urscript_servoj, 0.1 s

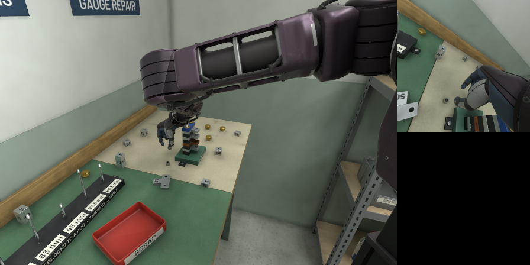R joints 76 19 123 90 -31 -52 -87, 330 -574 935, 0 0 -100, 58 -81 0, 11, tips 13 23 104, 13 57 105, 5 36 62, -9 34 55, -18 33 49. Torso joints 817. Base. Camera 380 105 1344, -21 -86 -47, -97 22 2
servoj([1.3201, 0.3308, 2.1537, 1.5759, -0.5480, -0.9070, -1.5154])
rq_move(219)
set_thumb([0.013, 0.023, 0.104])
set_index([0.013, 0.057, 0.105])
set_middle([0.005, 0.036, 0.062])
set_ring([-0.009, 0.034, 0.055])
set_little([-0.018, 0.033, 0.049])
set_torso([0.817])
set_base([0.000, 0.000, 0.0000])

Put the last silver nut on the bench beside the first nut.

servoj([1.4834, 0.3117, 2.0542, 1.7249, -0.6799, -0.9328, -1.4603])
rq_move(214)
set_thumb([0.013, 0.022, 0.104])
set_middle([0.005, 0.037, 0.062])
set_little([-0.018, 0.033, 0.050])
set_base([0.000, 0.000, -0.0001])
